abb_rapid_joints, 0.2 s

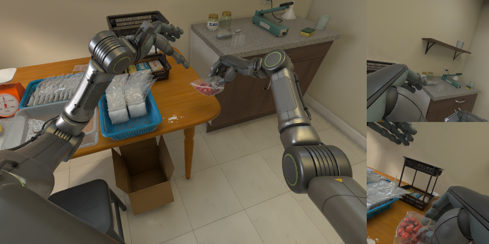R joints 66 -8 48 52 -64 -29, 787 206 182, -5 51 -86, 55 74 40, 5, tips 20 48 145, 25 72 149, 5 69 149, -15 67 145, -33 69 130. L joints 32 42 132 27 -78 82, 678 298 349, 63 -56 -54, -77 -54 -34, 114, tips 18 13 147, 25 -125 148, 5 -125 149, -15 -125 145, -33 -123 122. Torso joints 640. Camera 131 37 621, 64 30 -71, 42 -91 0
T_ROB_R: MoveAbsJ [65.7,-7.9,48.4,52.3,-64.1,-28.9], vmax, fine, tool0;
T_ROB_R: g_MoveTo 4.7;
T_ROB_R: Set_thumb [19.7,48.1,145.0];
T_ROB_R: Set_index [24.9,72.0,148.8];
T_ROB_R: Set_middle [4.8,69.2,149.2];
T_ROB_R: Set_ring [-15.1,66.8,144.7];
T_ROB_R: Set_little [-33.2,69.4,130.1];
T_ROB_L: MoveAbsJ [31.6,42.2,131.7,27.0,-78.3,82.2], vmax, fine, tool0;
T_ROB_L: g_MoveTo 114.2;
T_ROB_L: Set_thumb [17.8,12.7,146.9];
T_ROB_L: Set_index [24.8,-124.6,148.2];
T_ROB_L: Set_middle [4.8,-124.6,149.0];
T_ROB_L: Set_ring [-15.0,-125.4,144.5];
T_ROB_L: Set_little [-33.4,-123.0,122.2];
Set_torso [640.1];

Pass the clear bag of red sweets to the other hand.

T_ROB_R: MoveAbsJ [67.6,-5.6,48.3,60.6,-65.0,-19.3], vmax, fine, tool0;
T_ROB_R: g_MoveTo 0.1;
T_ROB_R: Set_thumb [20.7,65.5,138.5];
T_ROB_R: Set_index [24.1,59.8,144.9];
T_ROB_R: Set_middle [4.9,61.2,145.9];
T_ROB_R: Set_ring [-15.0,65.3,144.7];
T_ROB_R: Set_little [-33.2,68.3,130.1];
T_ROB_L: Set_thumb [17.7,13.2,146.8];
T_ROB_L: Set_index [24.7,-123.8,148.2];
T_ROB_L: Set_middle [4.6,-125.0,149.1];
T_ROB_L: Set_ring [-15.1,-125.3,144.7];
T_ROB_L: Set_little [-33.3,-123.4,122.7];
